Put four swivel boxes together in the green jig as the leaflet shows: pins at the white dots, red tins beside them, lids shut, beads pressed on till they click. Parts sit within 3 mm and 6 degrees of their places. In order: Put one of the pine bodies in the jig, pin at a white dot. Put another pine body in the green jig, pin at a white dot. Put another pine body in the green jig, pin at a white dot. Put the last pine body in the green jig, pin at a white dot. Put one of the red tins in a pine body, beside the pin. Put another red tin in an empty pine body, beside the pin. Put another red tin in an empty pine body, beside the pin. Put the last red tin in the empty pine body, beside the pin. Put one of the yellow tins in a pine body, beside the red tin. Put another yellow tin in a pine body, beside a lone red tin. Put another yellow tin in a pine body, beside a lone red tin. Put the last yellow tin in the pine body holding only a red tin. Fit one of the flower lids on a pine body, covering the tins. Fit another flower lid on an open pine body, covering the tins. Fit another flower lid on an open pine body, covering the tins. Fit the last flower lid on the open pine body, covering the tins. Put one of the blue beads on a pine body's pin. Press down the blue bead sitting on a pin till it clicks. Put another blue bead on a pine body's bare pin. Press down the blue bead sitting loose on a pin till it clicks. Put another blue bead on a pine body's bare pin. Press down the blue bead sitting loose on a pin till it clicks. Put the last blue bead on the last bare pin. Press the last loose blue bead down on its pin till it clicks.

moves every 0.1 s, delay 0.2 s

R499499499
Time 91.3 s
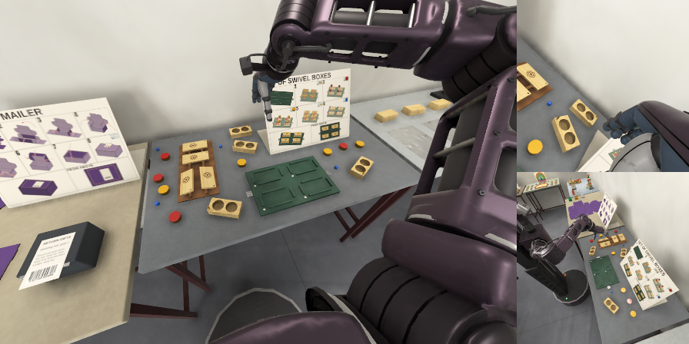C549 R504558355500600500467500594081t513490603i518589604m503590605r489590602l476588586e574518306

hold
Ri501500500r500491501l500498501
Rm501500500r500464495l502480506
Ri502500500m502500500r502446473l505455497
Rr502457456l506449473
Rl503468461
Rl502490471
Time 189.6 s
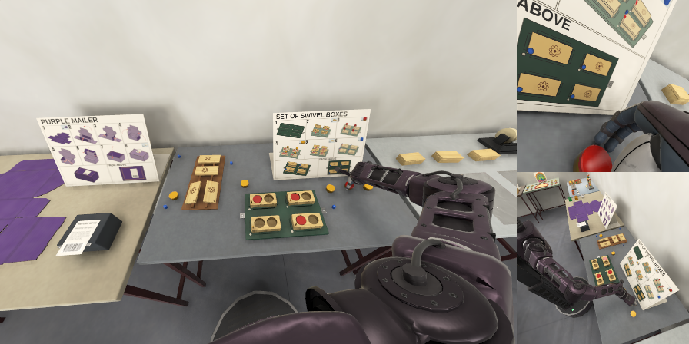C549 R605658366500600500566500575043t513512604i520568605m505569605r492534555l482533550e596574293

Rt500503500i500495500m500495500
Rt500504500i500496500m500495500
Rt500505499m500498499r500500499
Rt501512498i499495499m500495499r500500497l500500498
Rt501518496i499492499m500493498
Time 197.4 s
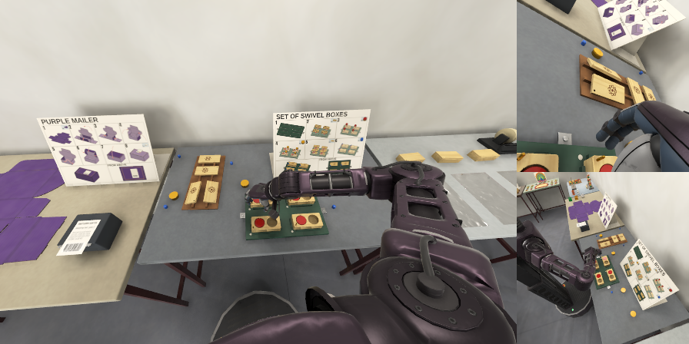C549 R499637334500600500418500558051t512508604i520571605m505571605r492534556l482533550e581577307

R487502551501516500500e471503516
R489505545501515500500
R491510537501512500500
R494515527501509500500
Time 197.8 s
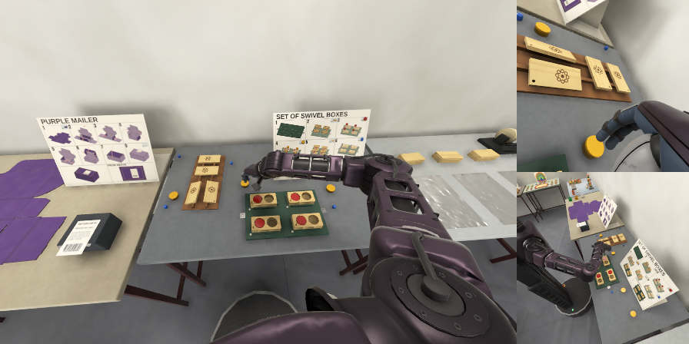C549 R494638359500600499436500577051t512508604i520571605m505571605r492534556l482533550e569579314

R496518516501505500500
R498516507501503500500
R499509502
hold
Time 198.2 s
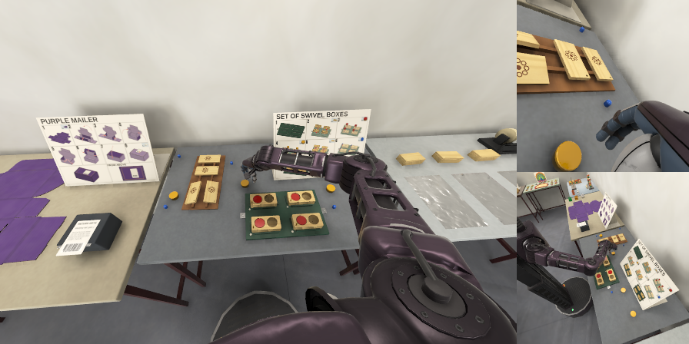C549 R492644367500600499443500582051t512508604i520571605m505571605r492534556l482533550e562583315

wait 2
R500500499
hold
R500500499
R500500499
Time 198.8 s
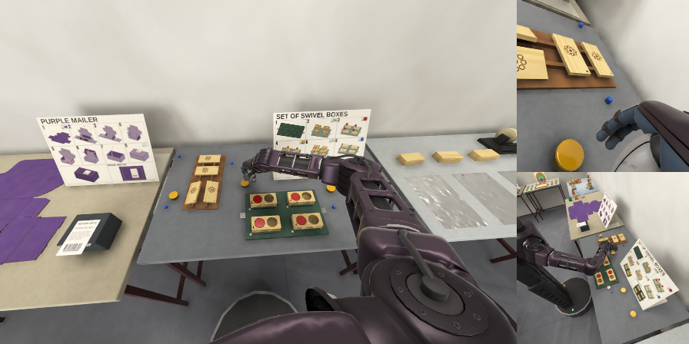C549 R492645368500600500444500583051t512508604i520571605m505571605r492534556l482533550e561583315

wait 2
R491508502
R483516504
R483520503
R489520502
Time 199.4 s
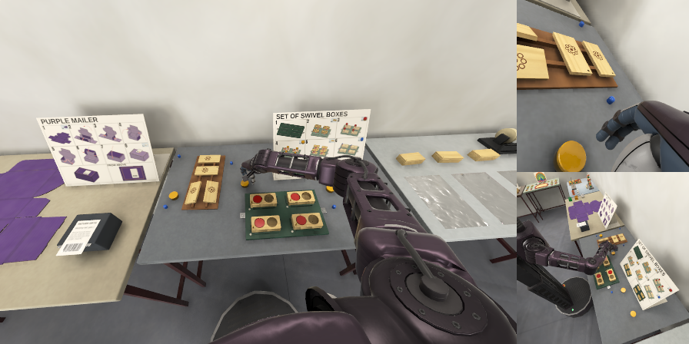C549 R488650369500600500444500583051t512508604i520571605m505571605r492534556l482533550e557585316

R496518500
R499514499
R500508499
hold
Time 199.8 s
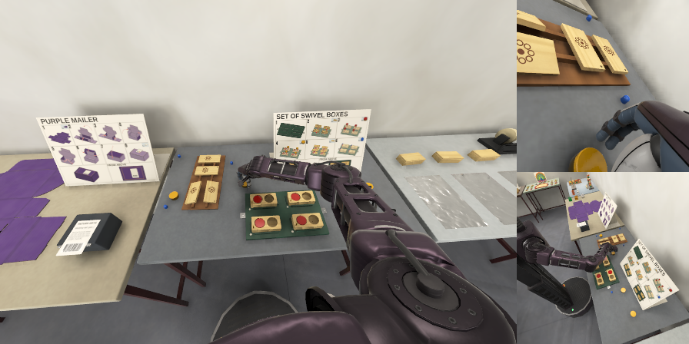C549 R486657369500600500444500583051t512508604i520571605m505571605r492534556l482533550e552589315

hold
Rt500507500i500494500m500494500
R499499499500500499500i500488500m500488500
hold
Rt500504500i500495500m500495500
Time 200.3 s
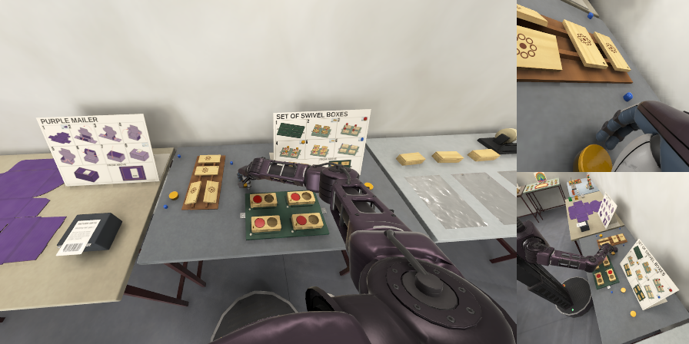C549 R486658369500600500444500583045t513511604i520568605m505568605r492534556l482533550e552590315

R500499499t500504500i500498500m500498500
Rl501500499
Rt501510499i500495499m500495499r500500498l501500498
Rt501516497i499491498m500492498
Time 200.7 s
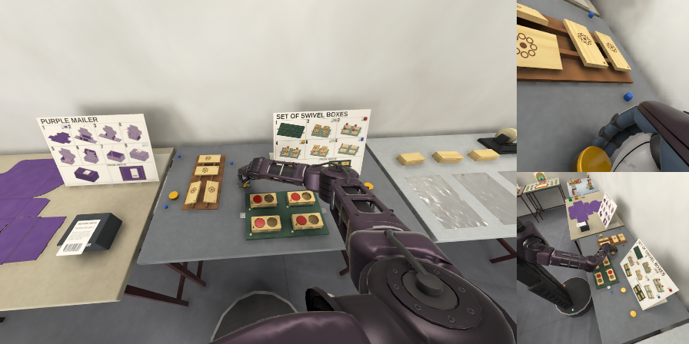C549 R486658369500600500444500583034t513514605i520561605m505561605r492534556l482533550e552590315

Rt501517496m500492497r500500497l501500498
Rt501518496i499489498m500490497l501500498
Rr500500498
Rr500500498l500500498
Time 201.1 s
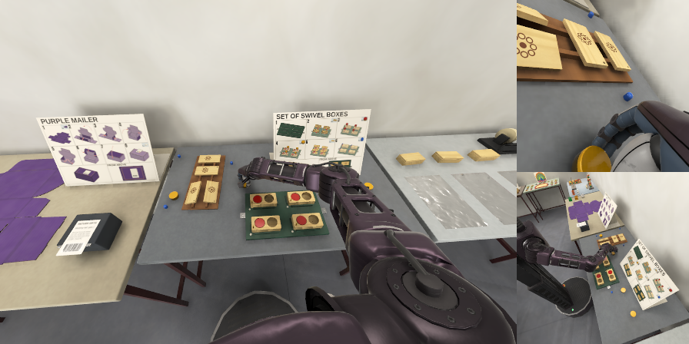C549 R486658369500600500444500583031t513516604i520560605m505560605r492534553l483533548e552590315

Ri499490498r500500498l500500498
Rt501515497i499492498m500492498r500500498l500500498
Rt501513497i499493498m500493498r500500498l500500498
R499499499t501511498i499494499m499494499r500500498l500501498
Rt500510499i499495499m499495499r500501498
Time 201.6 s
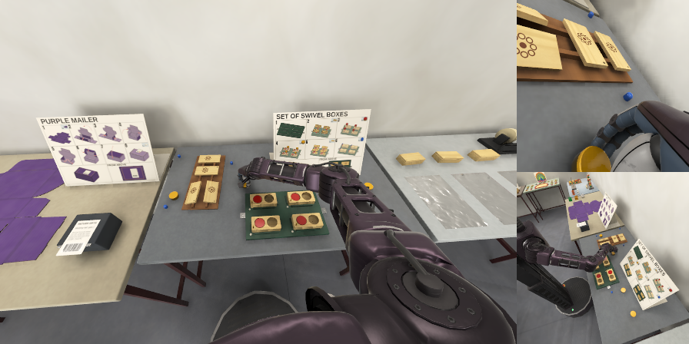C549 R486658369500600500444500583031t513515605i520559605m506559605r492534550l482533545e552590315

Rt501511498
R499499499m500495498l500501499
Rt501510498r499501499
hold
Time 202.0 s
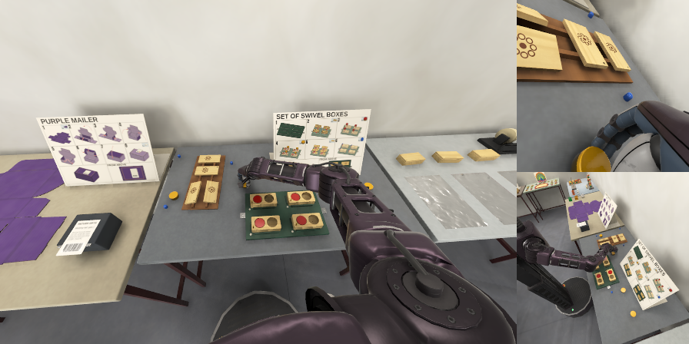C549 R486657369500600500444500583031t513515605i520559606m505559605r492534548l482534543e551590315

R500492499t500512498i499494498l500501500
R500481499t500515497i499493498m500493498r500501499
R503469496500499500500t501517496i499492498e515483504
R509459492500497500500t501519496i499491498m500492497e524477504
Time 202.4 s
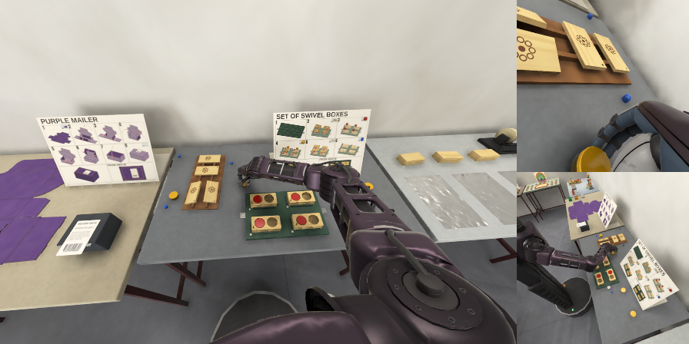C549 R486654369500600500444500583031t513515604i520559605m505559605r491535547l482535543e553588315

R521460483500495500500m500491497e537477498
R535469472500492500500e550479489
R544481465500489500500t501518496
R545492464499489500500t501517496m500492497
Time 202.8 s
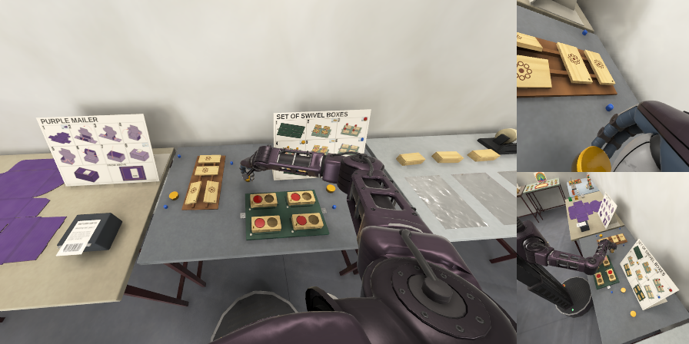C549 R495639363500600501438500579031t513516604i520559605m505559605r491536547l482535543e568579314

R541500467499490500500
R534504472499491500500t501516497i499492499
R527508478499493500500m500493498
R518512485499496500500i499492498
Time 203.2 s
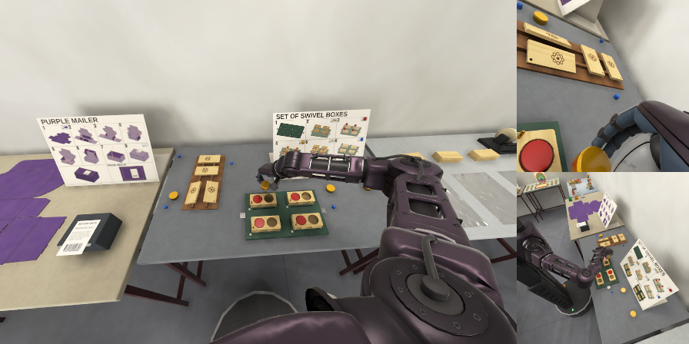C549 R512638350500600501428499569031t513515604i520559605m505559605r491536547l482535543e586574304

R510511491500497500500t501514497i499493498
R504505496t501512498i499494498m500494498
Rt501510499i499495499m500495499
Rt501511499
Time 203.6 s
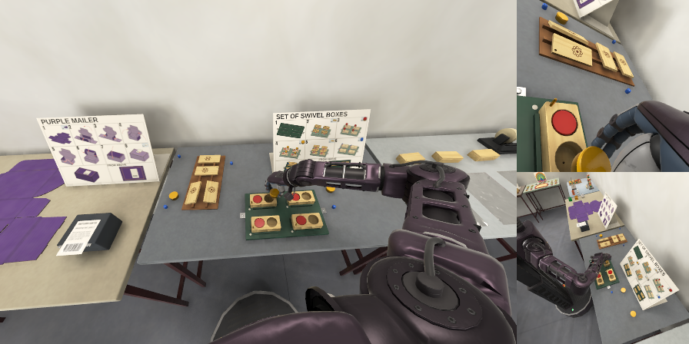C549 R517641346500600501424499565031t513515604i520559605m506559605r491536547l482535543e590573301

Rt501514498i499494499m500494498
R495501500t501514497i499493498
R487504500500500499500t500512498i499494499
R485508500t500510498i499495499m499495498
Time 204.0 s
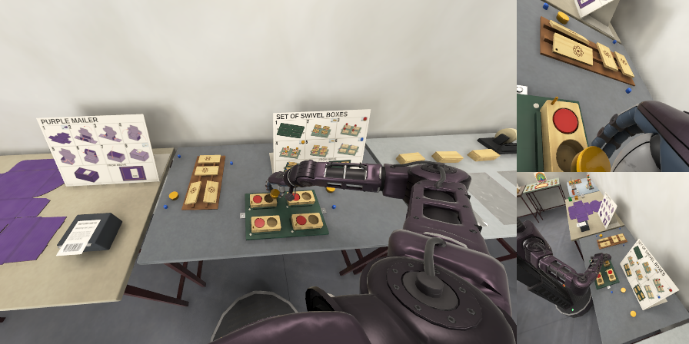C549 R516642346500600500424500565031t513515605i520559605m506559605r491536547l482535543e590574301

R487512500500500499500
R492513500
R496513500t501513498i499493499m500494499
R498511499t501516497i499492498m500493498
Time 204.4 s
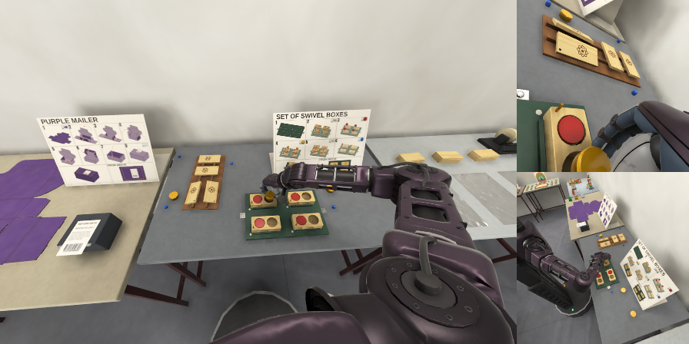C549 R512647346501600500424501565031t513515604i520559605m505559605r491536547l482535543e586578303

R500508499m500492498
R500505499t500508499i500496499m500496499
Rt500499500i500501500m500501500
Rt500498500i500503500m500503500
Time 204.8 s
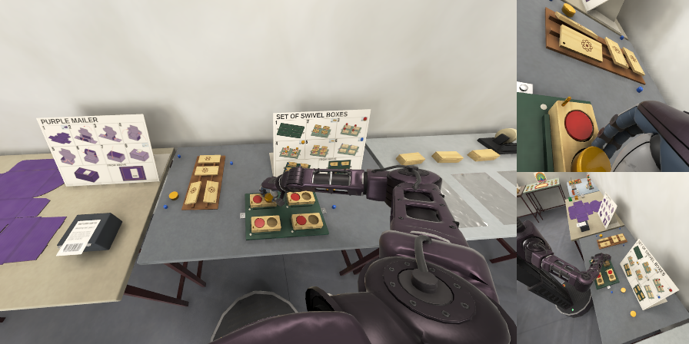C549 R512650346501600500424500565032t513515605i520559605m505559605r491536547l482535543e584580304

R499501499t500496500i500505500m500505500
Rt500494500i500511500m500509500r500500501l500500501
Rt500493500i500511500m500510500r500497503l500500503
Ri500510500m500509500r500498505l500499503
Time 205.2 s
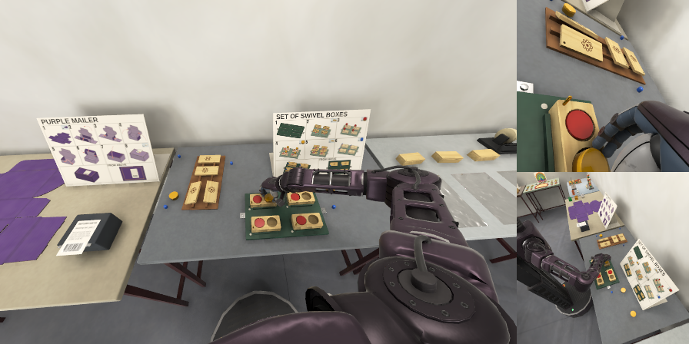C549 R512650346501600500424500565040t513511605i520563605m505563605r492536547l482535543e584580304

Rt500499500i500506500r500499503l501498505
Rt500502500i500502500m501503500r500500506l501498505
Rt500509500i500495500m500496500r500500504l501499503
Rt501516498i500491499m500492499r500501500l500500499
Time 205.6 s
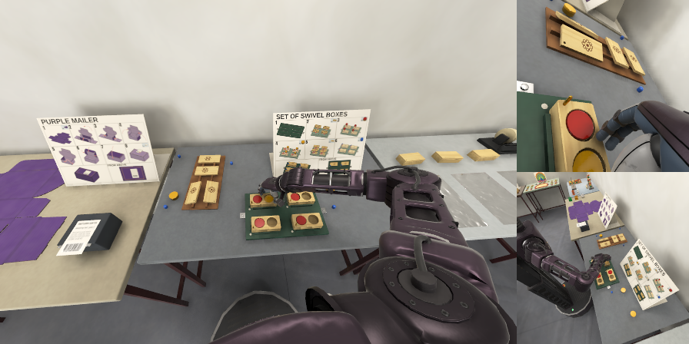C549 R512650346501600500424500565052t513507605i520572605m505571605r492533554l482533549e584580304

Rt501520497i499489499m500489498r500500497
Rt501515498m500494499
R500494500t499490501i500505501m500505501r500500502l500500501
R500482499t499485502i501508501l500499502
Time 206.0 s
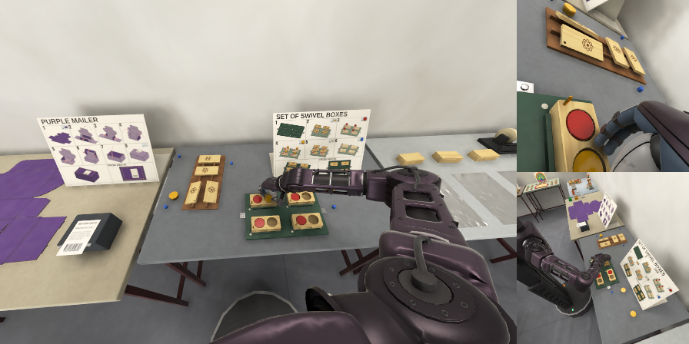C549 R512650346501600500424500565024t514525603i519562604m505561603r492534552l482533547e584580304

R507473500500503500500t499484501i501509500m500509501e510483498
R520470503500506500500i500504500r500500502l500500501
R534475505500510500500t500496500r500500501
R548485507500514500500
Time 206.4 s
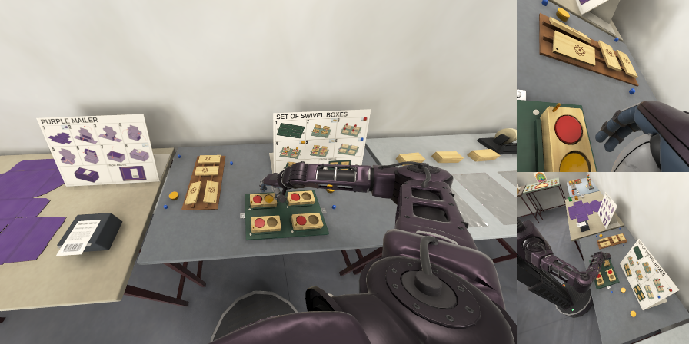C549 R516641347501600500427500569049t512509604i520571605m505570605r492534555l482532549e589574302

R555494508500517500500
R557498508500518500500
R558499509500518500500
R558500509500518500500
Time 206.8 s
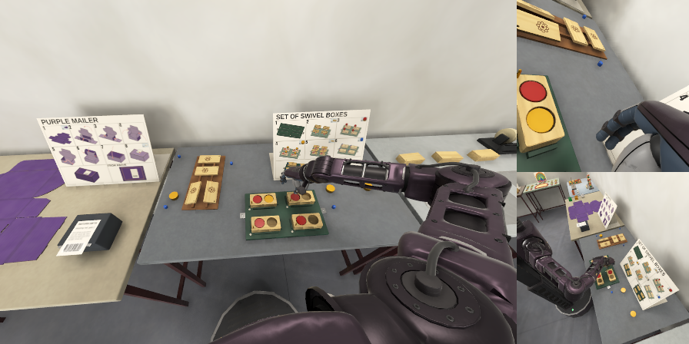C549 R541637351500600500448500585051t512507604i520571605m505571605r492534555l482533550e599567292

R558500509500518500500
R558500509500518500500
R556500509500517500500
R552502508500515500500
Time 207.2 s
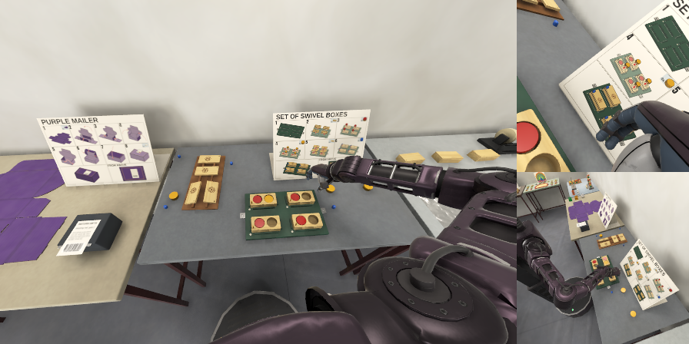C549 R563637354500600500469500595051t512507604i520571605m505571605r492534555l482533550e605561284

R544506507500513499500
R536511505500511499500
R524515503501508499500
R514518502501505500500
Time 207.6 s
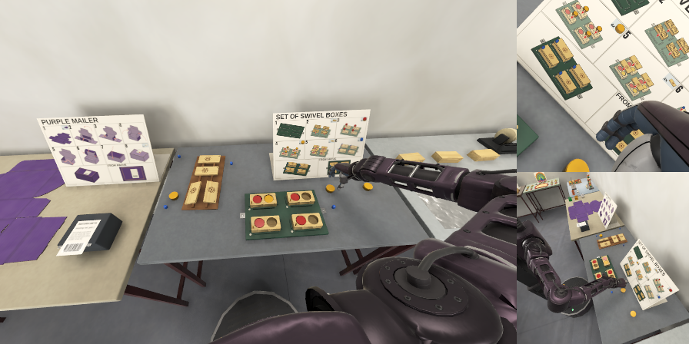C549 R583640357500600499488500599051t512507604i520571605m505571605r492534555l482533550e606560281

R506515501
R501507500
hold
R499500499500500499500
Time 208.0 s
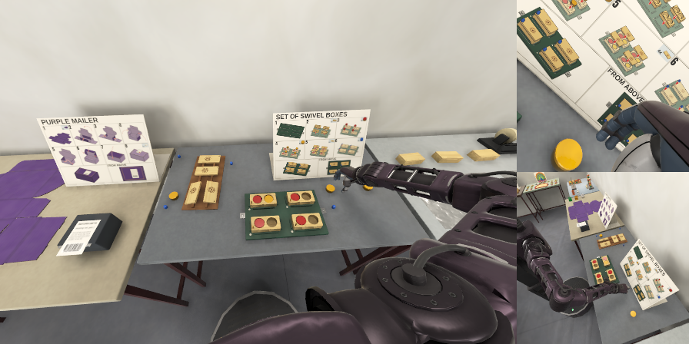C549 R587646358499600500493500600051t512507604i520571605m505571605r492534555l482533550e606562283

hold
hold
R492507507
R486515513
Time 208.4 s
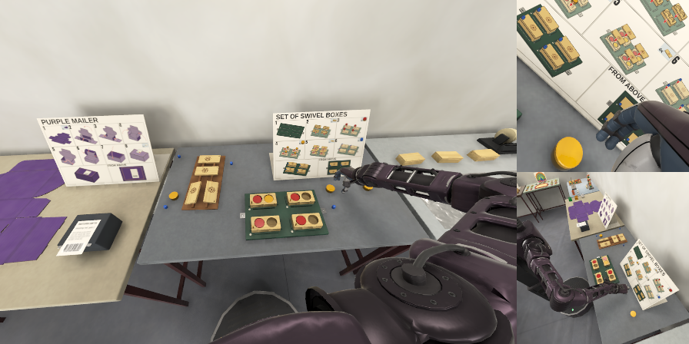C549 R587646358500600500493500600051t512507604i520571605m505571605r492534555l482533550e606562283

R486520512
R491521507e489513514
R496519502
R498514500
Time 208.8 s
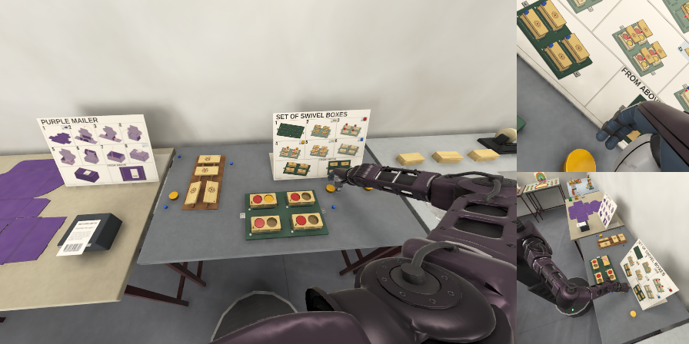C549 R583654362500600500493500600051t512507604i520571605m505571605r492534555l482533550e601569288

R499508499
hold
R499499499
Rt500507500i500494500m500494500
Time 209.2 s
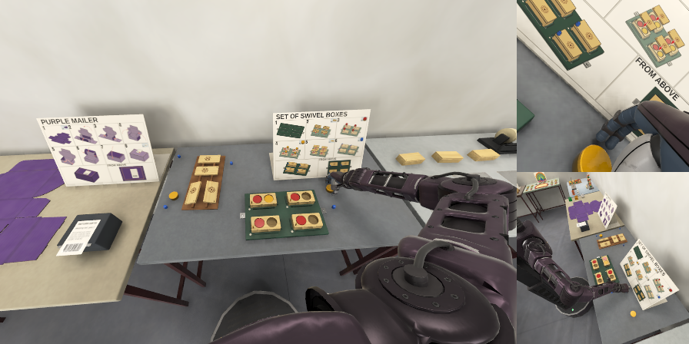C549 R582658362500600500493500600051t512508604i520571605m505571605r492534555l482533550e600571290

Rt500503500i500499500m500499500
Rt501508500i500497500m500497500r500500499
Rt500504500i500495500m500495500r499500500
Rt500504500i500495500m500495500r500500501
Rt500504500i500495500m500495500r500500501
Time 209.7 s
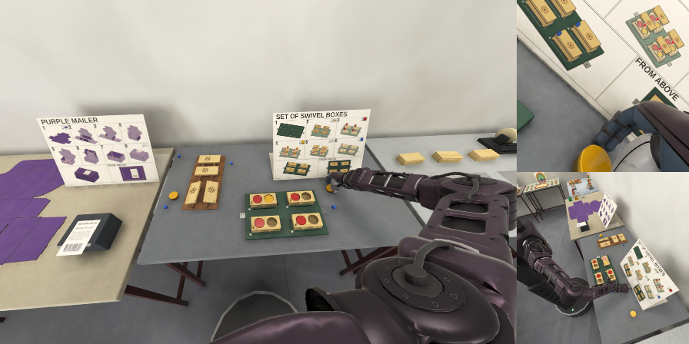C549 R582658362500600500493500600040t513514604i520567605m505567605r492534555l482533550e600571290

Ri500495500m500496500
Ri500498500m500499500l501500500
Rt500509498i500496499m500496499r500500498l501500499
Rt501516496i499493498m500494498l501500498
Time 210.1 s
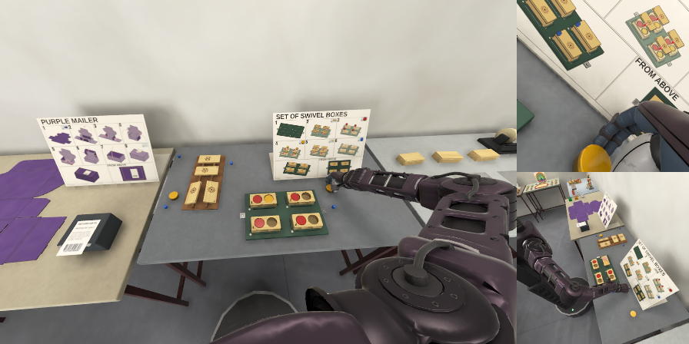C549 R582658362500600500493500600034t513516605i520562606m505562605r492534556l482533550e600571290

Rt501517496i499492498m500492498r500500497
Rt502517496i499490498m500491498l501500498
Rr500500498l500500498
Rr500500498
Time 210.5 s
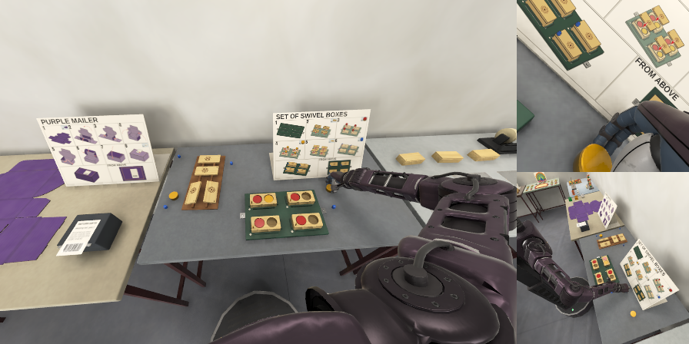C549 R582658362500600500493500600031t513518604i520562605m505562605r492534553l483533547e600571290

Rr500500498l500500498
R499498499
R499489499r500500498l500501498
R499477499
R496467497
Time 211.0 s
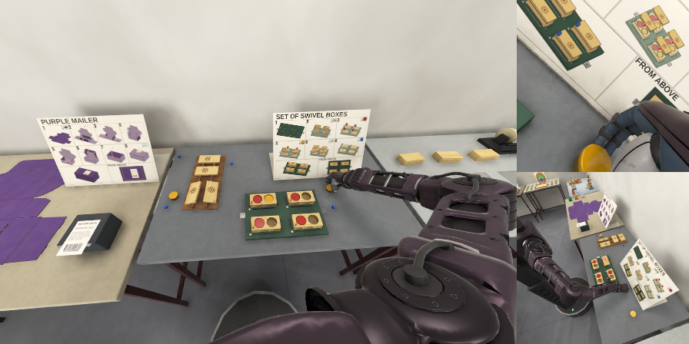C549 R582657362500600500493500600031t513518604i520561605m505561605r492533551l482533545e600570289

R489461493500498500500r500501498l500501499
R477463485500493500500
R465471478500490500500
R460484475499489500500
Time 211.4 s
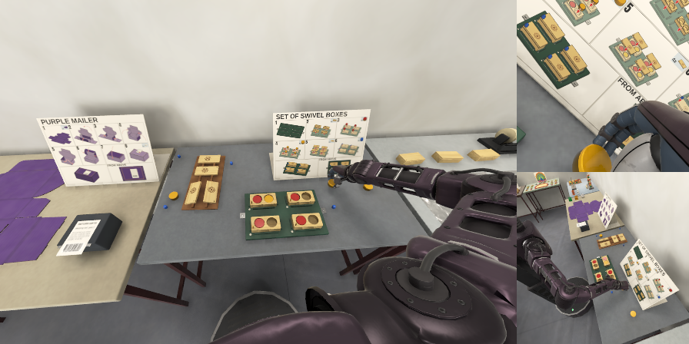C549 R579643360500600500490500600031t513518604i520561605m505561605r492534549l482534544e605562284

R461495476499489500500
R465503479500490501500r500501499
R471507482500492501500
R479510487499494500500
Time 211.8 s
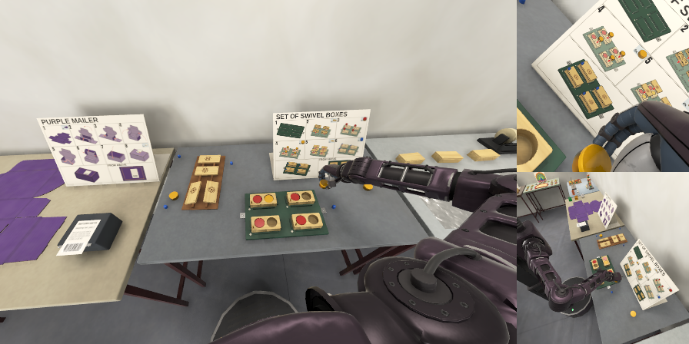C549 R564637351501600500475500597031t513518604i520561605m505561605r492534548l482535543e606560283

R486511491499496500500
R493507496
R497503498
hold
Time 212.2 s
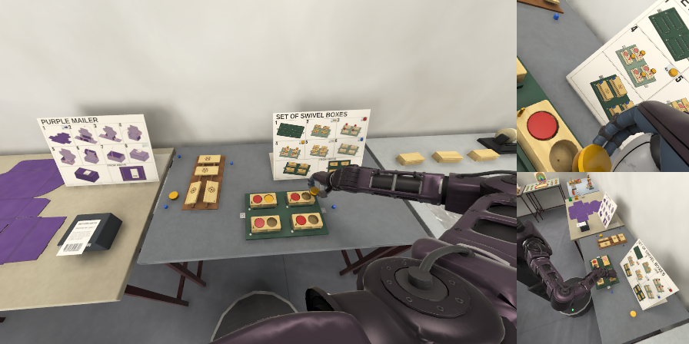C549 R556641346500600500468500595031t513518604i520561605m505561605r492535547l482535543e605563284

hold
R493502502
R487506505500500499500
R488510505
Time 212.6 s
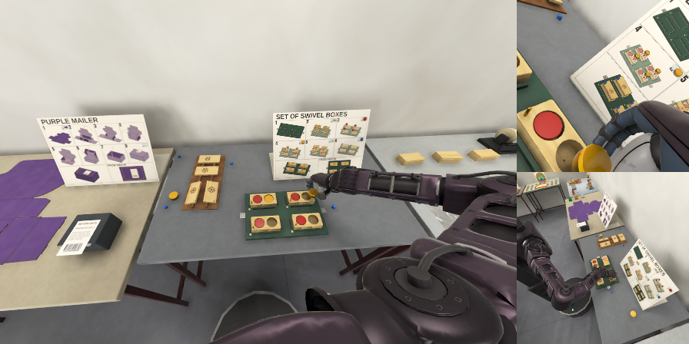C549 R555642346500600500467500595031t513518604i520561605m505561605r492535547l482535543e604563285

R492513503501500499500
R496513501
R498511500
R499509499
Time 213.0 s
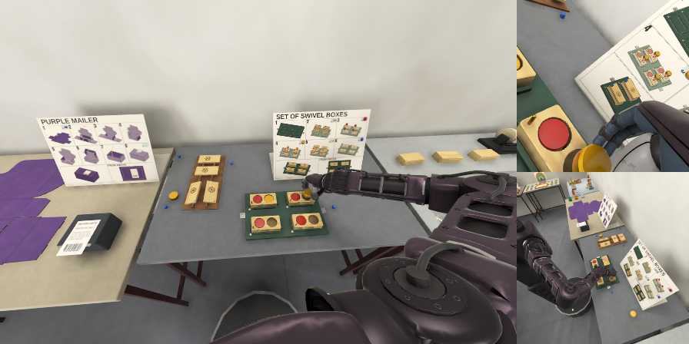C549 R552647348501600500467500595031t513518604i520561605m505561605r492535547l482535543e602567288

R499507499t501513497i499493499m500493498r500501500
Rt500504500i500498500m500498500r500501500
Rt500499500i500501500m500501500r500499500
Rt500497500i500503500m500503500r500499500
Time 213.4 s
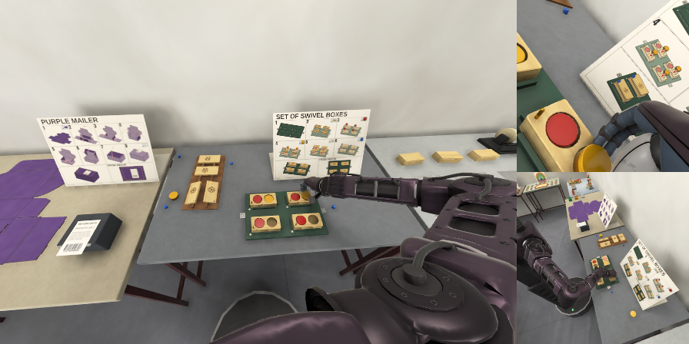C549 R551650348501600500467500595031t513518604i520562605m505562605r492536547l482535543e601569289

Rt500496500i500505500m500505500
Rt500493500i500507500m500507500r500500503l500500501
Rt500495500i500507500m500505500r500499503l500498505
Ri500503500r500499506
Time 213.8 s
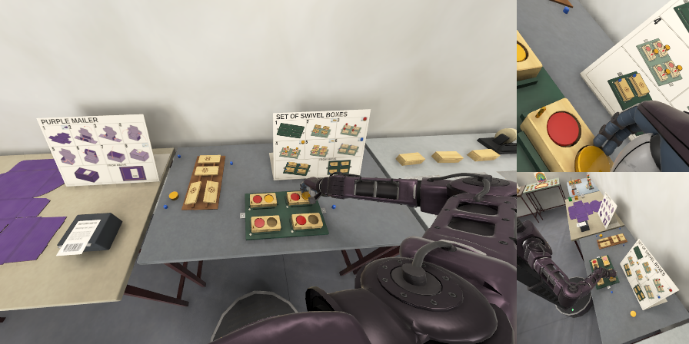C549 R551650348501600501467500595039t513514605i520565605m505565605r492535547l482535543e601569289

R499500500i500499500l500500502
Rm500499500l501500501
Ri500499500r500500502l501500502
Rl500500501
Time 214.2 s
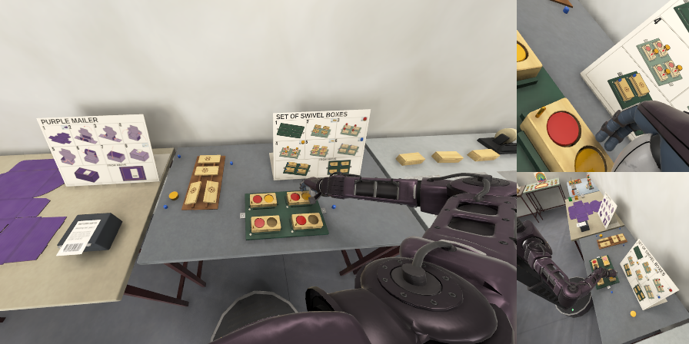C549 R551650348501600500467500595047t513510604i520570605m505569605r492534553l482533547e601569289

Ri500499500l500500502
R499498499
R500488499
R503476500500501500500t500498500i500502500m500503500
R514471502500504500500
R527473504500508500500t500498500
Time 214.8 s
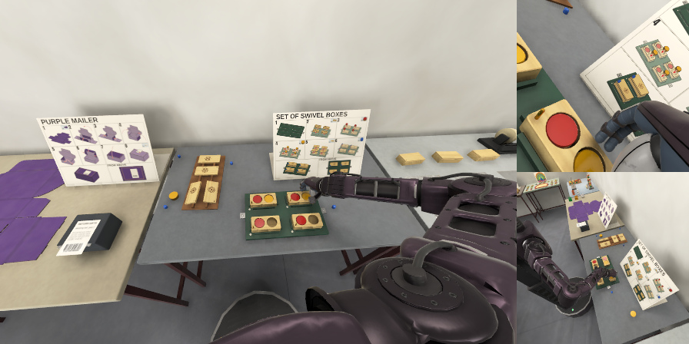C549 R552647348501600500468500595046t513510604i520569605m505568605r492534555l482533550e602567287

R542481506500513500500
R553490507500516500500
R558496508500517500500
R559498509500518500500
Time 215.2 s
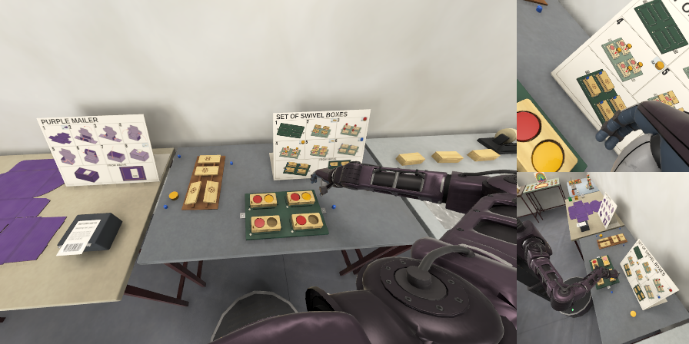C549 R566638350501600500482500598050t513508604i520571605m505571605r492534555l482533550e607559281

R558499509500518500500
R559500508500518500500
R559500508500517500500
R558500508500517500500
